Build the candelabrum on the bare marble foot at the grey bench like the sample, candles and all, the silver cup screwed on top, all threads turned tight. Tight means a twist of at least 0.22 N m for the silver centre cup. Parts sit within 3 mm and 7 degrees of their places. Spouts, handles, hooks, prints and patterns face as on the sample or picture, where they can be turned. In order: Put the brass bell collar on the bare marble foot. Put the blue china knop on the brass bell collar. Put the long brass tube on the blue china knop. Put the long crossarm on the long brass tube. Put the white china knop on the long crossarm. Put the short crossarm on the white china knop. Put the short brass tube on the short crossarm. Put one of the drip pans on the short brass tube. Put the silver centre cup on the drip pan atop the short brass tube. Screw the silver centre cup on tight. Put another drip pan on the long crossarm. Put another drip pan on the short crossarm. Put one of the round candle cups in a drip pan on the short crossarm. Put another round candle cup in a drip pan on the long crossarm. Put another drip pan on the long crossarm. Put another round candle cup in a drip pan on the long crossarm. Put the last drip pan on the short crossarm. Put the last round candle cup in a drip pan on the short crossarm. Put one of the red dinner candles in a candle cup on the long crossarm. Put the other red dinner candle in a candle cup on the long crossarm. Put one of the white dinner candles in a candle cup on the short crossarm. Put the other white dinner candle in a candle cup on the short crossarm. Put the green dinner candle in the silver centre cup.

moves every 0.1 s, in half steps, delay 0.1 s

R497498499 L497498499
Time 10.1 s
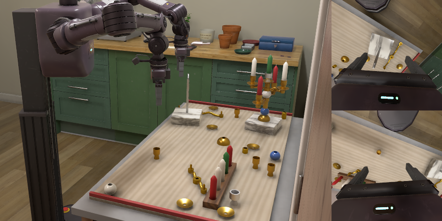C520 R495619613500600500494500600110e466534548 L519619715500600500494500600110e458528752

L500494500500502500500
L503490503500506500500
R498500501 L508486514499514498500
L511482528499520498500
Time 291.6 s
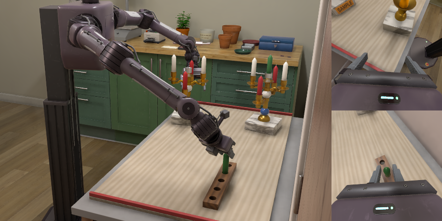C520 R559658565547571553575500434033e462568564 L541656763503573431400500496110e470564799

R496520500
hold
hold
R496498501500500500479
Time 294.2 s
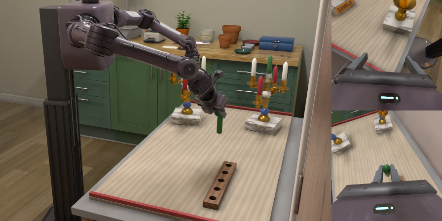C520 R555625601543571556579500439020e450549556 L541656763503573431400500496110e470564799

R479450594502496499500
R478450592502494499500
R478452592
R478452592500496500500
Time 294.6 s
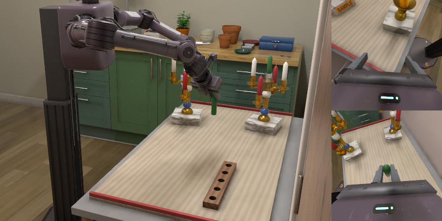C520 R550613625542570557581500442020e451546557 L541656763503573431400500496110e470564799

R476454593500496500500
R476454593500496500500e530476521
R474454594e534472526
R472458594500496500500e536478527
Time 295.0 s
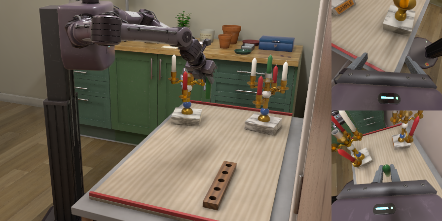C520 R546604643540571558583500444020e457541561 L541656763503573431400500496110e470564799

R474460594e540478532
R474462594502498499500e543476539
R473464596502498499500
R471468597
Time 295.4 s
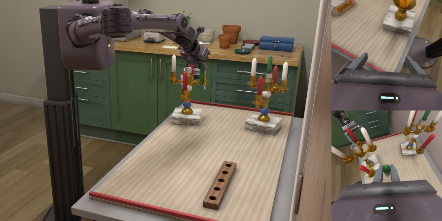C520 R541596665539571559584500445020e465536568 L541656763503572431400500496110e470564799

R471472597500498500500
R471474597500496500500
R474478598e545474566
R474482598502498499500
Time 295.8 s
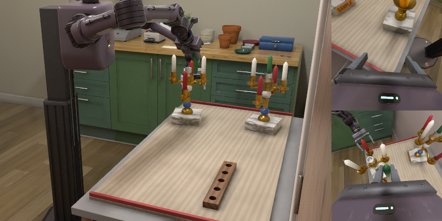C520 R535590687537571560585500447020e475531581 L541656763503572431400500496110e470564799

R474488587
R477494573
R483498550
R489502528
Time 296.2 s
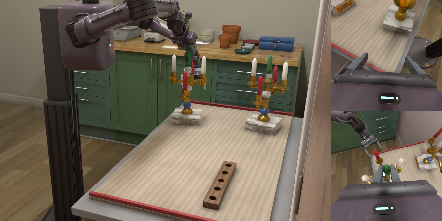C520 R531589707537571560585500447020e482528593 L541656763503572431400500496110e470564799

R495502510
hold
hold
R497498497
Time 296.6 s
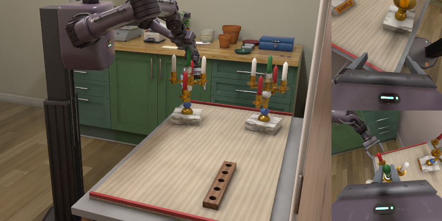C520 R530589708537570560585500447020e483528595 L541656763503572431400500496110e470564799

hold
hold
R496498495
hold
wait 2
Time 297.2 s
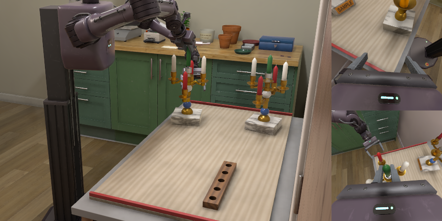C520 R530589708537570560585500447020e482528594 L541656763503572431400500496110e470564799

R499506496
R499514496
R499520496
R497522497
R497522497
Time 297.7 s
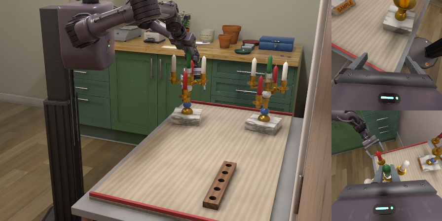C520 R530593708537570560585500447020e483531594 L541656763503572431400500496110e470564799

R497524497
R497528499e507510506
R497528499e506506510
hold
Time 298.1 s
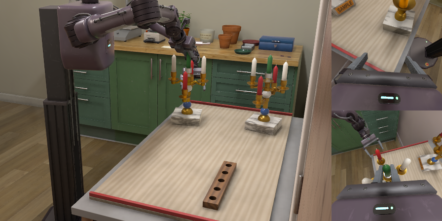C520 R530596707538570561585500447020e484532595 L540656763503573431400500496110e470564799

hold
R497506497
R497502499
hold
hold
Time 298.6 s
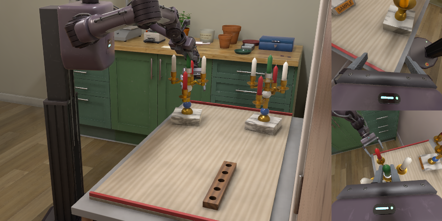C520 R530597708538570560585500447020e484532595 L541656763503572431400500496110e470564799

R497498497
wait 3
R497498499500500500513
R497500499
hold
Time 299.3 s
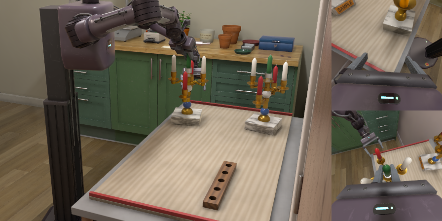C520 R530597708537570560585500447020e484532595 L541656763503572431400500496110e470564799

hold
hold
R497500497
hold
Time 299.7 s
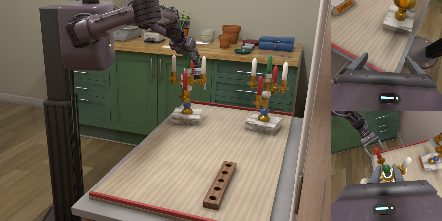C520 R530597708537571560585500447033e484532595 L541656763503572431400500496110e470564799

R497498497
hold
hold
R492496490
R486494482
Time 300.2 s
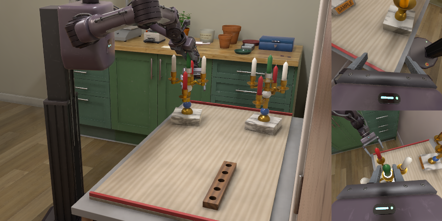C520 R530597707537571560585500447033e484532594 L541656763503572431400500496110e470564799

R478490466
R472488451500498500500
R469488431498492501500
R469488415496486501500
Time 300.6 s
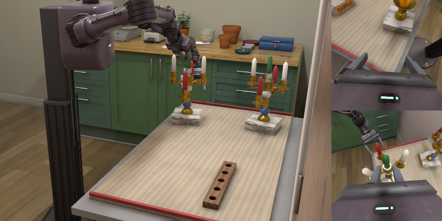C520 R525595697536571561586500450033e477532583 L541656763503572431400500496110e470564799

R473488408496482501500
R476490406497480503540e436506430
R480492405497482503540
R479492403496484501540
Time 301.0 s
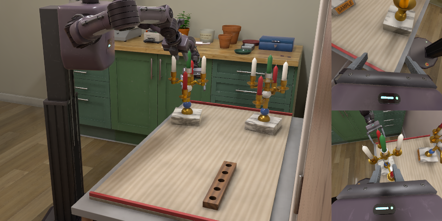C520 R520593676526573563592500462033e463534567 L541656763503572431400500496110e470564799

R479494403496484501540
R480494405498486501540
R483496417498488501540
R486500430498492501540
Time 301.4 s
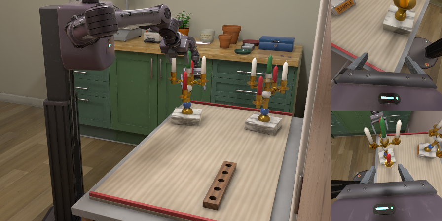C520 R515592655519574565596500472078e448539557 L540655763503573431400500496110e470564799

R490504452498496501537
R494506472500498500500
R496504489
hold
